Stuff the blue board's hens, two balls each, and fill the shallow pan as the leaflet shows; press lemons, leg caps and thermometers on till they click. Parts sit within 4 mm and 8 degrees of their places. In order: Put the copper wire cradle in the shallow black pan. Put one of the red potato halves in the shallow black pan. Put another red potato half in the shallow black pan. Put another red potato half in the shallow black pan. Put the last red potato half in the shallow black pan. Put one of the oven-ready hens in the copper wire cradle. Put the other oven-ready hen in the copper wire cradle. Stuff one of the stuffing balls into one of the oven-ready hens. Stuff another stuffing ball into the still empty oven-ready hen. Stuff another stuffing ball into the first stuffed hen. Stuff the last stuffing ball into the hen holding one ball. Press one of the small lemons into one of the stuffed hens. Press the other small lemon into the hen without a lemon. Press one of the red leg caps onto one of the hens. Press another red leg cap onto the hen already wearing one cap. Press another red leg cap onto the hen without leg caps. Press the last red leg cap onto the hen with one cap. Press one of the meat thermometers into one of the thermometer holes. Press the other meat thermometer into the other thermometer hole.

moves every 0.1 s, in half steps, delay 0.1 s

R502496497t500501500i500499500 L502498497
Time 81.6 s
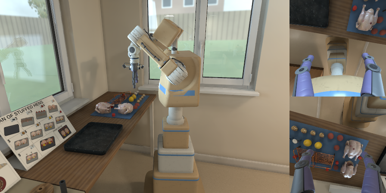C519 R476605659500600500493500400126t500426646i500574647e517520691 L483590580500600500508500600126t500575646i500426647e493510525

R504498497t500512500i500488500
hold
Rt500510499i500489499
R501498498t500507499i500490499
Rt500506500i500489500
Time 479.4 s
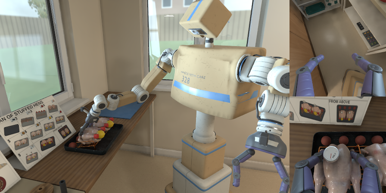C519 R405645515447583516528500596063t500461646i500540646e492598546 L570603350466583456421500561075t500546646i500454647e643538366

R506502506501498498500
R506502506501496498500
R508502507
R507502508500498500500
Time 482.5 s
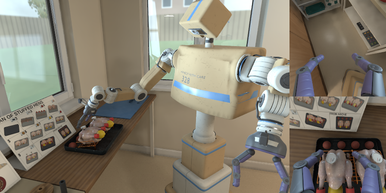C519 R404631518448584515526499596077t500453646i500547647e489595547 L570603350466583456421500561075t500546646i500454647e644538366

R554436523497488496500
R563438526497486496500
R563440526500484496500
R558444523501484494500e518514501
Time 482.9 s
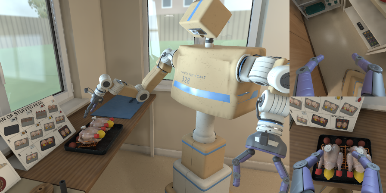C519 R416616523448585507514500599076t500454646i500546647e494600554 L571603350466583456421500561075t500546646i500454647e644538366

R556448522500486496500
R545458518500490496500
R530472512500494496500
R517484507
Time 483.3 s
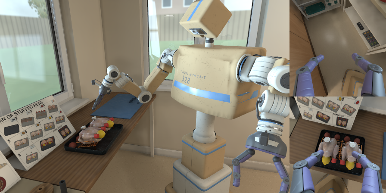C519 R426607526449586503506500600076t500454646i500546647e497602553 L570603350466583456421500561075t500546646i500454647e643538366

hold
R501498503
hold
hold
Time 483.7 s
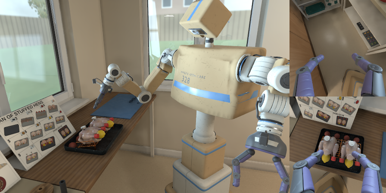C519 R426606526450587503506500600076t500454646i500546647e496602553 L570603350466583456421500561075t500546646i500454647e643538366

hold
hold
hold
hold
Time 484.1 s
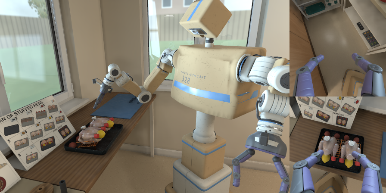C519 R426606526450587503506500600076t500454646i500546647e496602553 L570603350466583456421500561075t500546646i500454647e643538366

hold
hold
hold
hold
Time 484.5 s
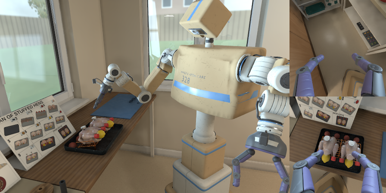C519 R426606526450587503506500600076t500454646i500546647e496602553 L570603350466583456421500561075t500546646i500454647e643538366

done
